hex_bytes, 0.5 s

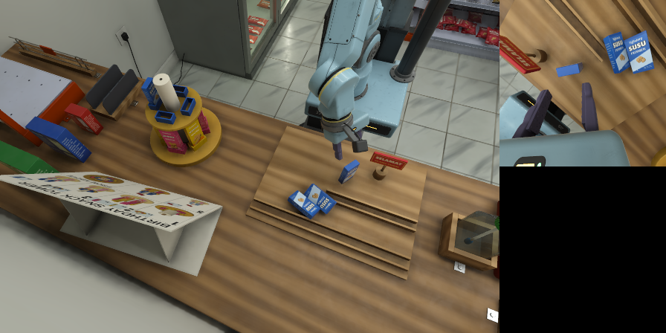R 181 626 371, 21 92 -33, -84 0 -54, 49. Base. Camera 1604, -6 87 48, 100 7 0

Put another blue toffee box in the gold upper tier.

85A7EE9ED8127DA7EA501800800800
